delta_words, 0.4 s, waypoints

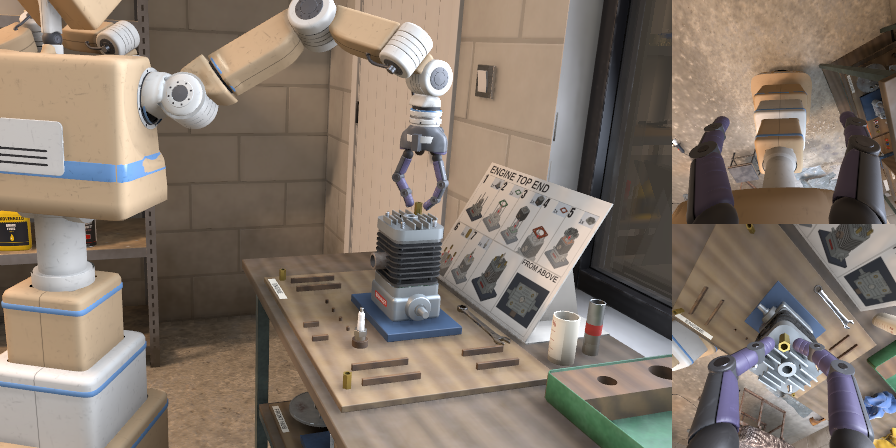R 173 291 1242, 0 100 0, 86 0 -52, 20, tips 0 -19 146, 0 18 147. L -490 316 1604, 0 100 0, 99 0 -17, 126, tips 0 75 146, 0 -74 147. Base. Camera 529, 1 27 96, 100 -4 0

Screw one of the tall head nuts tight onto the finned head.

R right 0 tipaway 0 close 9t500505500i500495500 L right 0 B500500500
